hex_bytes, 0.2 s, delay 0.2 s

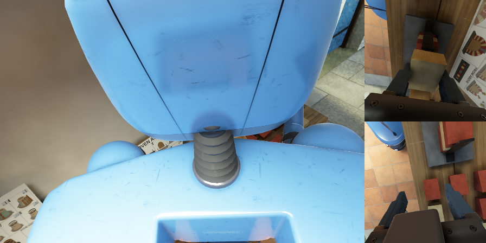R 367 1016 762, -20 97 -15, -57 1 82, 78. L -46 995 593, 19 97 14, -57 0 82, 55. Base. Camera 1194, -12 74 66, 99 16 0

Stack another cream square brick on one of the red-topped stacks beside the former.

8008008008008008002C87F47FF8168008008008BD800800800
